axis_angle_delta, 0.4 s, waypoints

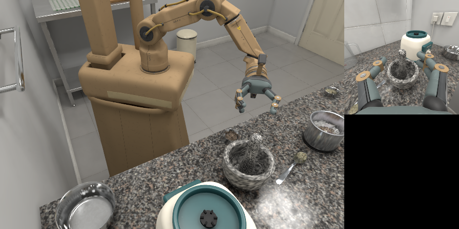R 441 -270 197, 8 -99 -9, -100 -9 1, 59, tips 0 -37 122, 10 36 123, -10 36 123. Camera 374 -760 574, -23 71 -66, 96 30 -2

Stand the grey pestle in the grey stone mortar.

done
